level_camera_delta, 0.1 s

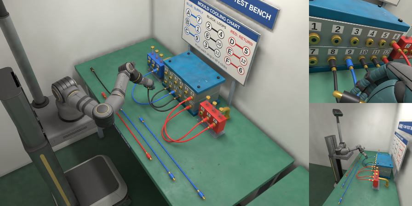R -41 1063 1154, 3 92 38, 97 6 -23, 11, tips 13 28 105, 20 52 106, 5 52 106. Base. Camera 1190, 0 72 69, 100 0 0

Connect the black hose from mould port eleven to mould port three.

R519488501501523503489t501515495i499492497m500492497 B500500500
